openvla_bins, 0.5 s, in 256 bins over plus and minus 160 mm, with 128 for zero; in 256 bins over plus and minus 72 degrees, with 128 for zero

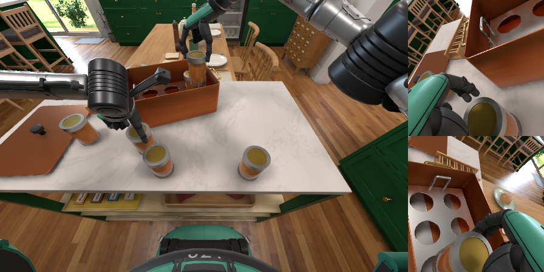R -24 -270 458, -1 62 78, -90 -34 26, 62, tips 15 8 124, 24 86 126, 6 85 126, -10 43 56, -22 42 51. L -204 -19 409, 0 61 79, 70 57 -44, 79, tips 15 1 125, 24 -94 126, 6 -94 125, -10 -40 66, -21 -39 60. Base. Head 0 43. Camera 416, 0 -61 -79

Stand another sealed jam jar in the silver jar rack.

128 156 163 128 128 128 126 129 129 128 128 128 128 128 128 128 128 128 128 128 128 128 128 132 132 128 128 128 175 128 125 128 128 133 128 128 134 128 128 128 128 128 128 128 128 128 128 128 128
